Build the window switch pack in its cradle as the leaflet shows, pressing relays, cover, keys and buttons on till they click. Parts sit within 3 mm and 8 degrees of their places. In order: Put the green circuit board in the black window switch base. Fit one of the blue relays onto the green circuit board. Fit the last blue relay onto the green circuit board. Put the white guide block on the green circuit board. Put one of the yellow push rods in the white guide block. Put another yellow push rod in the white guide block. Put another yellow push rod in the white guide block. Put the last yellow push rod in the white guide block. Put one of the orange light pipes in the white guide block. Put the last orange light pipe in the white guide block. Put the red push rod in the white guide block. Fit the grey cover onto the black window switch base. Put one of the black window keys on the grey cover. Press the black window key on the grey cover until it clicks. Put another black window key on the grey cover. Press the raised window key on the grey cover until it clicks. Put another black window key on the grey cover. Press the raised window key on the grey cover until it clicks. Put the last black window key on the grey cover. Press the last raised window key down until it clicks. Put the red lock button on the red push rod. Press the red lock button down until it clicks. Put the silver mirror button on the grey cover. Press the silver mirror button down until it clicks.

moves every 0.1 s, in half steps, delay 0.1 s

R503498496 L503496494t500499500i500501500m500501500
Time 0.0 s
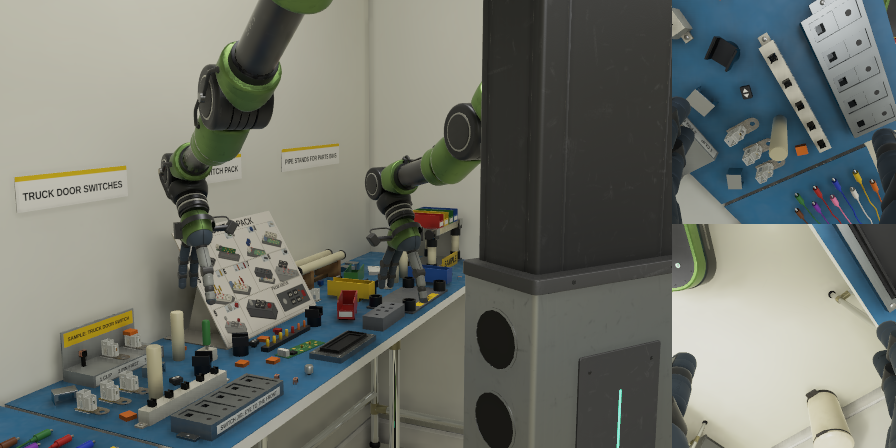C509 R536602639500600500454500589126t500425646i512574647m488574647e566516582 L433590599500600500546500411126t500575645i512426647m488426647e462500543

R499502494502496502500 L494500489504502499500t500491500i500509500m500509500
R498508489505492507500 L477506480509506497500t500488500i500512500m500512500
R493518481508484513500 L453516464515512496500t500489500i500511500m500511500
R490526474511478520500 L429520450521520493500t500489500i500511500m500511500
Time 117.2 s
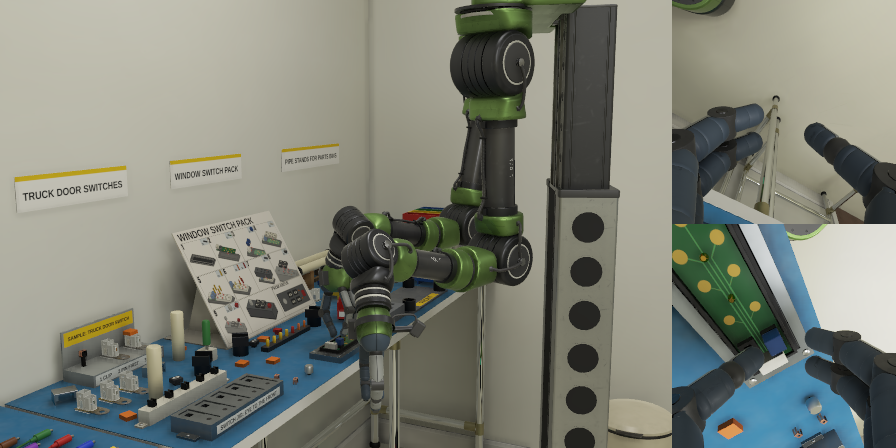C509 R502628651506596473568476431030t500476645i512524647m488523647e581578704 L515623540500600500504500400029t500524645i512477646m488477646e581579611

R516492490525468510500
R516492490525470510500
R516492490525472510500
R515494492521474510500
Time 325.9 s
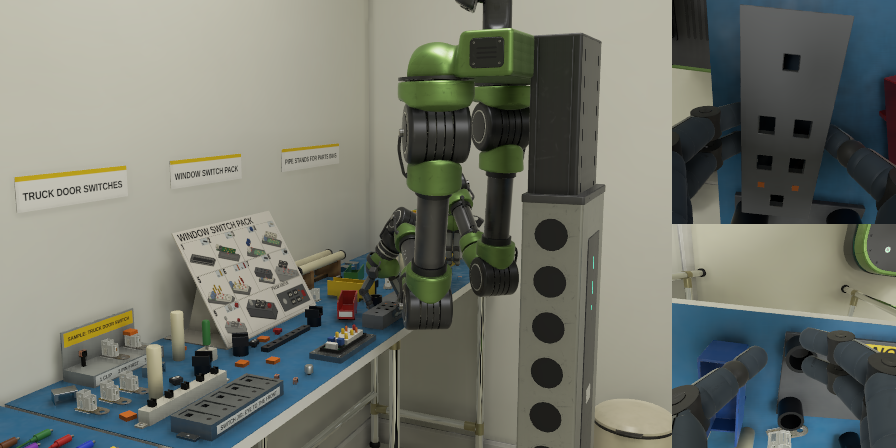C509 R589617790500600499472499404024t500479646i512520647m488520647e600611705 L531633714503600498411504546050t500534644i512467647m488466646e547608626

L488406490
L473394477
L457400464
L436422449
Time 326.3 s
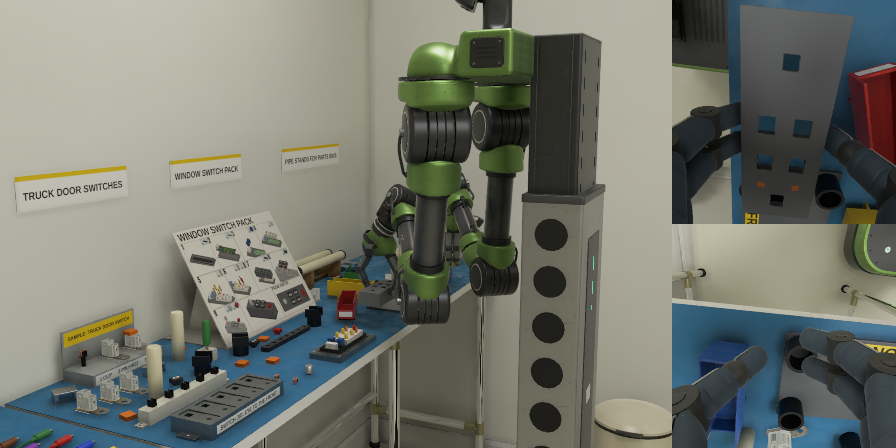C509 R589617791500600499472499404024t500479646i512520647m488520647e600611705 L527617712503600499411503546050t500534644i512467647m488466646e546606631

L420450434500500500500
L412476420
L416490409
L432498397500502500500
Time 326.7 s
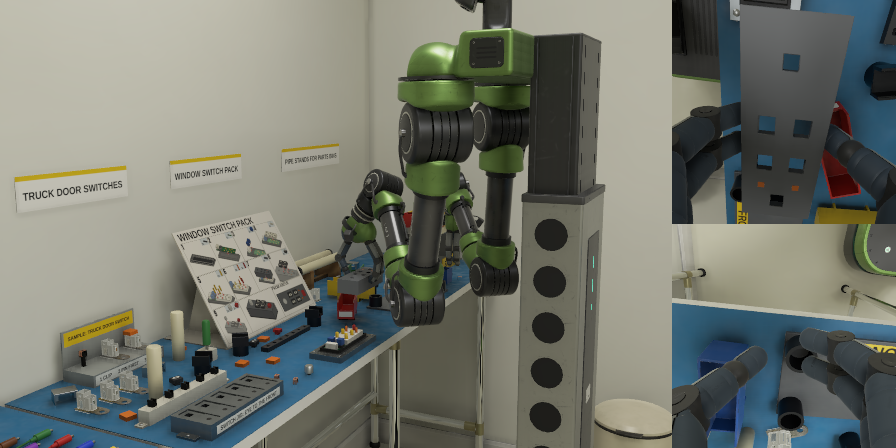C509 R589617791500600499472499404024t500479646i512520647m488520647e600611705 L515609702503600499411504546050t500534644i512467647m488466646e542607629

L450500388
L469502381
L484506378
L494526381
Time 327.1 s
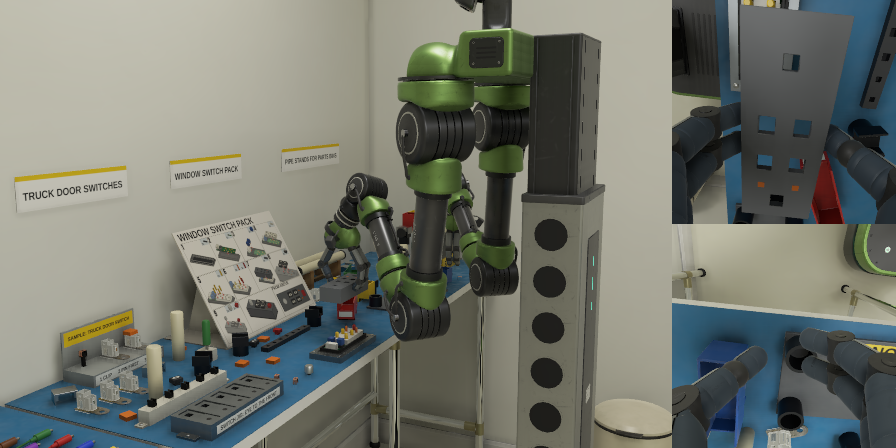C509 R589617790500600499472499404024t500479646i512520647m488520647e600611705 L504609681504600499412504547050t500534644i512467647m488466646e542610616

L500548392
L501574419
L503586448
L502580474
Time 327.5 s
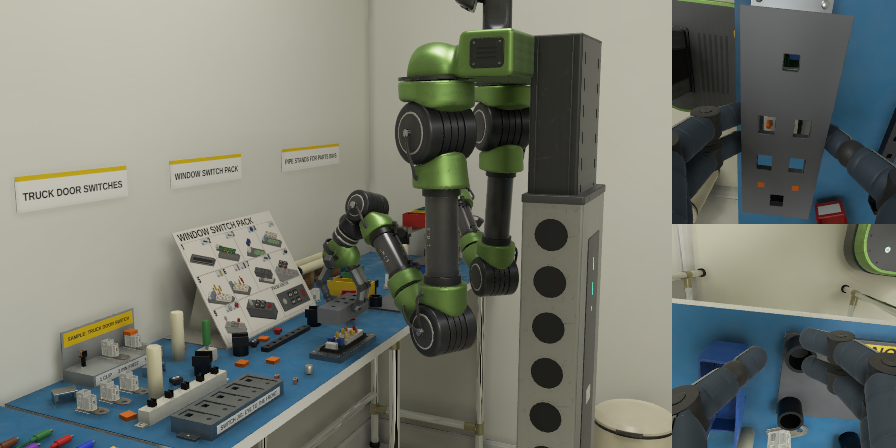C509 R589617790500600499472499404024t500479646i512520647m488520647e600611705 L504618663504600499412504546050t500534644i512467647m488466646e551611596

L502560490
L501534496
hold
hold
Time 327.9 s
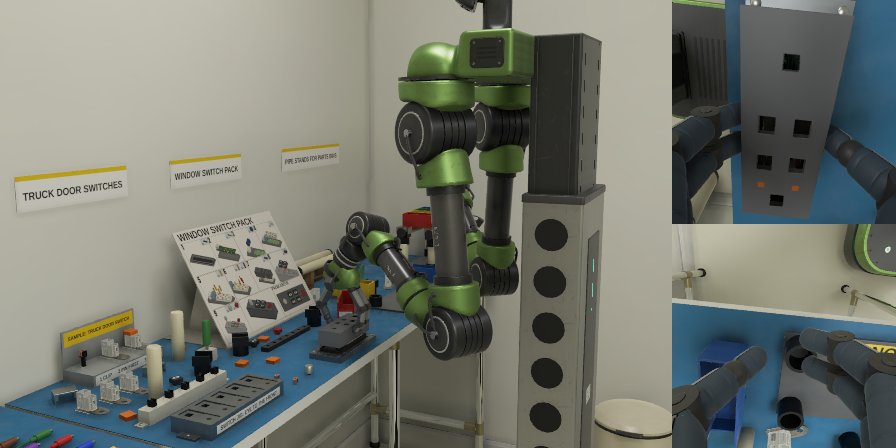C509 R589617790500600499472499404024t500479646i512520647m488520647e600611705 L504628661504600499412504547050t500534644i512467647m488466646e557609587

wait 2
L500502500
L498504502500500498500
L498504502
L500504500
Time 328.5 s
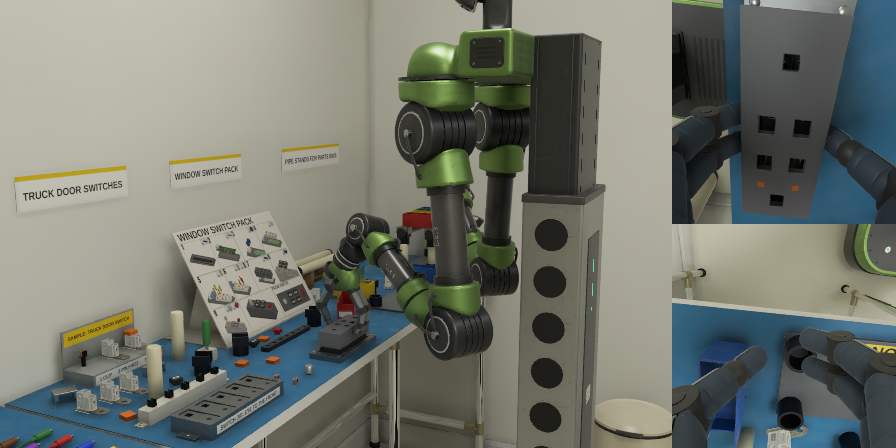C509 R589617790500600499472499404024t500479646i512520647m488520647e600611705 L504629661503600499412504546050t500534644i512467647m488466646e557609587

L502504498
L502506498
L500508498
L500508498
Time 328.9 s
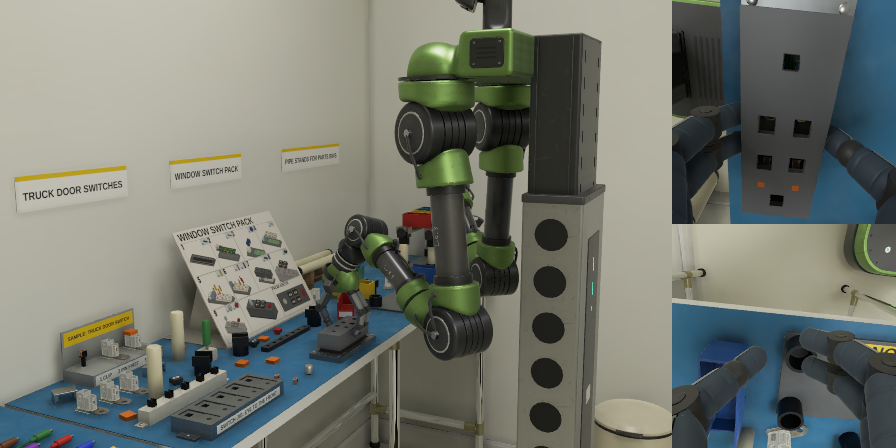C509 R589617790500600499472499404024t500479646i512520647m488520647e600611705 L504630662504600499412504546050t500534644i512467647m488466646e557609587

L500508498
L502508498
hold
hold
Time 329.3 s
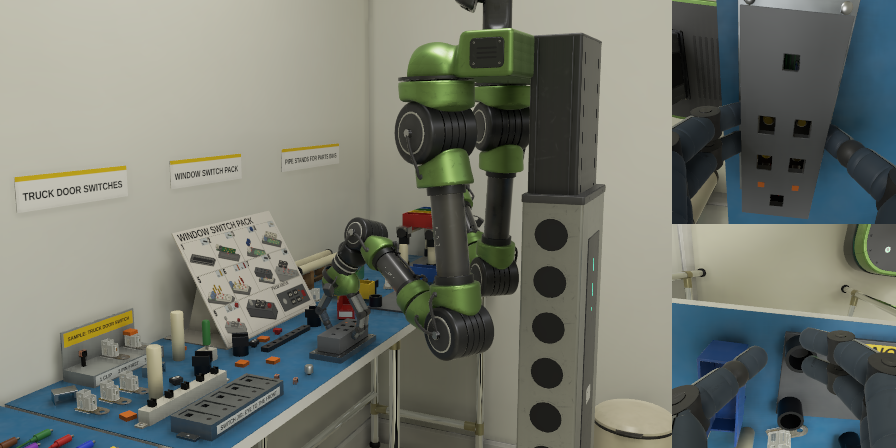C509 R589617790500600499472499404024t500479646i512520647m488520647e600611705 L504632662504600499412504546050t500534644i512467646m488466646e557609586

hold
L500510498t500469490i500526493m500525493
L500516498t500465487i500529491m500529491
L500522498i500530491
L502526498
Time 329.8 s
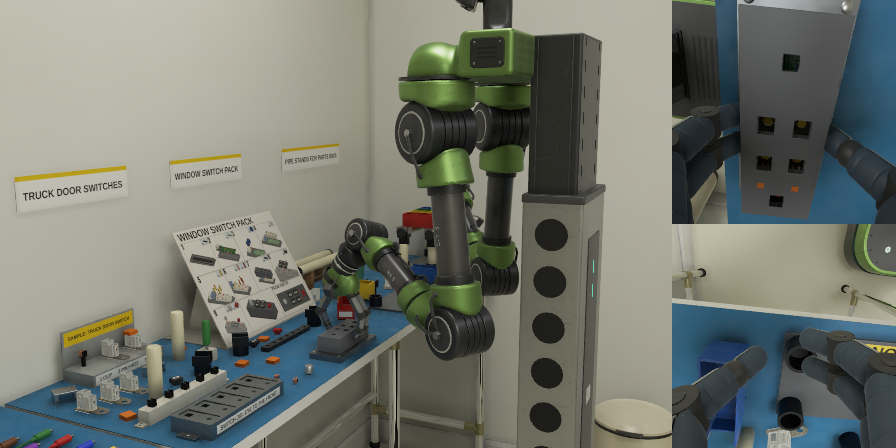C509 R589617790500600499472499404024t500479646i512520647m488520647e600611705 L504632662504600499412504546049t500533644i512467646m488467646e557609586

Lt500465487
hold
hold
L502512498
L503504496t500473491i500522494m500522495
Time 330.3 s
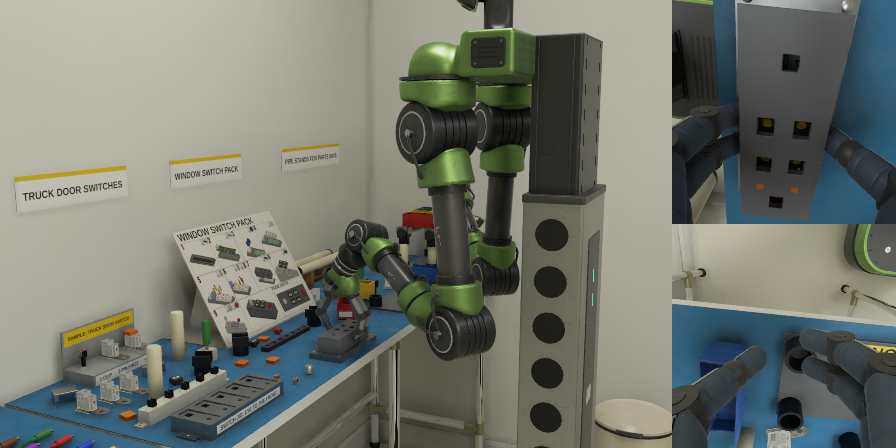C509 R589617790500600499472499404024t500479646i512520647m488520647e600611705 L504632662504600499412504546049t500533644i512467646m488467646e558609586

L503502496t500490498i500508499m500508499
Lt500501500i500499500m500499500
Lt500502500i500498500m500498500
Lt500503500i500497500m500497500
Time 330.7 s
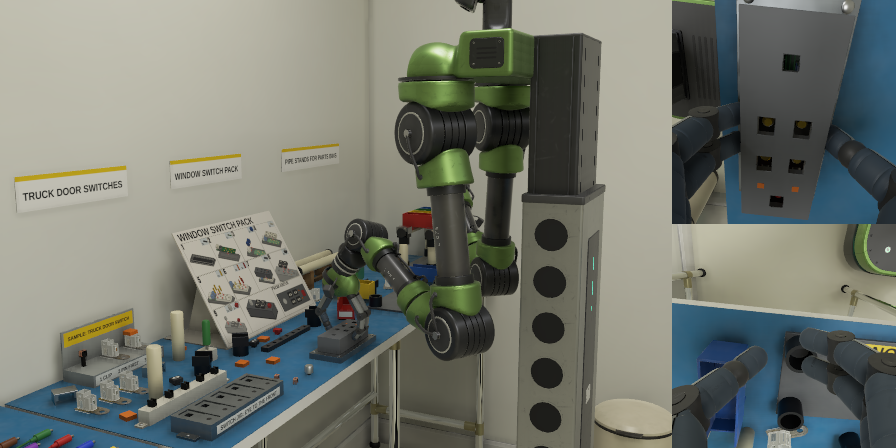C509 R589617790500600499472499404024t500479646i512520647m488520647e600611705 L504632662504600499412504546052t500534644i512466646m488466646e557609586

Lt500503500i500496500m500496500
Lt500507501i500494500m500494500
hold
hold
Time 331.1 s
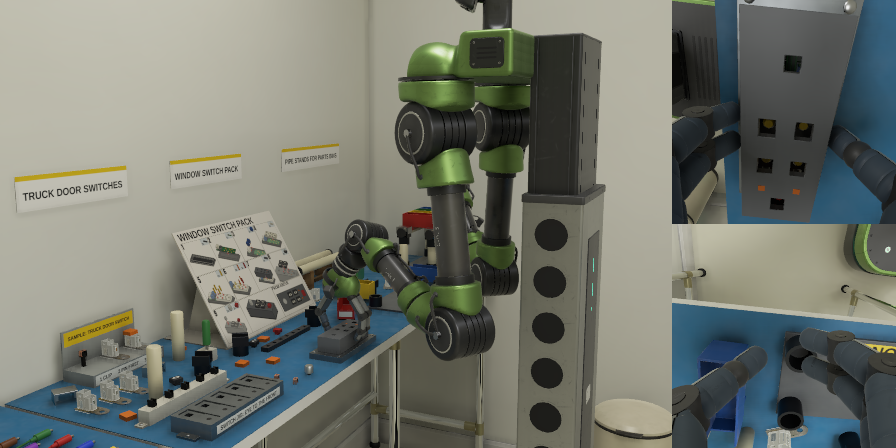C509 R589617790500600499472499404024t500479646i512520647m488520647e600611705 L504633662504600499412504546063t500540645i512461646m488461646e558609586

Lm500498501
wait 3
R502482502 L500478498
R502464511500502500500 L497454495t500495501i500504501m500504500
R502456535500512502500 L486424489t500488501i500512501m500512500
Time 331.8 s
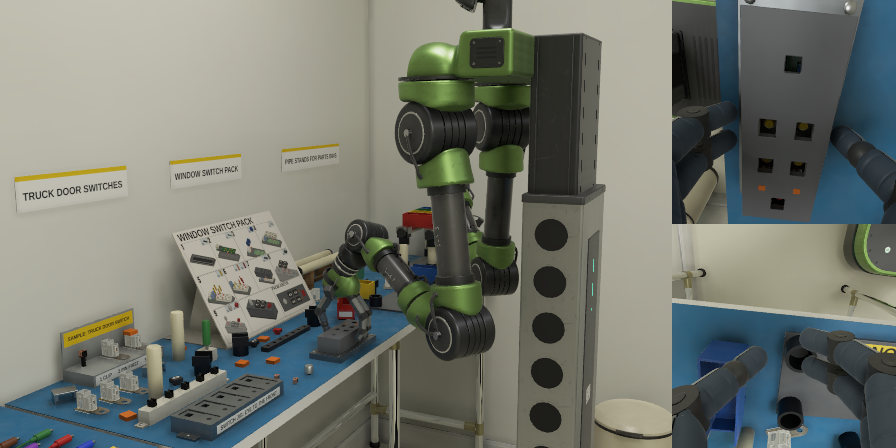C509 R589617790500600499472499404024t500479646i512520647m488520647e599611706 L504632661504600499412505546068t500543645i512459646m488458647e557609586

R504464560498522502500 L475408480500498500500t500488500
R508486585497530504500 L461416467500490500500t500488500i500512500m500512500
R510508597497532504500 L450438457500478500500t500488500i500512500m500512500
R511528603499536504500 L438464445500468502500t500495499i500504499m500504499
